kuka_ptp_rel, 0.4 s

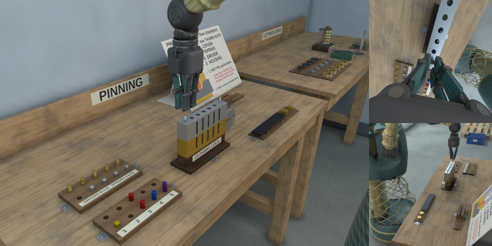R joints 169 4 -14 117 -1 -52 -85, 586 -364 210, 0 0 -100, -94 33 0, 11. Torso joints 500. Camera 303 390 564, 31 -83 -46, -94 -35 -1

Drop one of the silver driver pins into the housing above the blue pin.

PTP_REL {A1 -0.47, A2 0.67, A3 -0.70, A4 1.51, A5 -0.70, A6 2.28, A7 -0.28}
GRIP(8.0)
